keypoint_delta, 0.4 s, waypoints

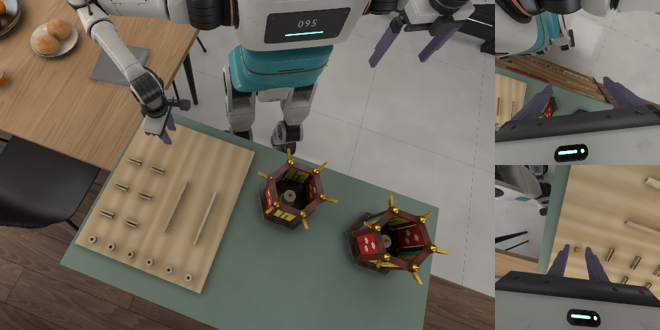R -213 873 408, 1 100 0, -19 0 -98, 40. L 422 589 505, 0 100 0, 99 0 16, 128. Base. Camera 1772, 5 94 33, 100 -5 0

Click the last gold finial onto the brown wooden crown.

R482523506496501505500500495 L500500500 B500500500
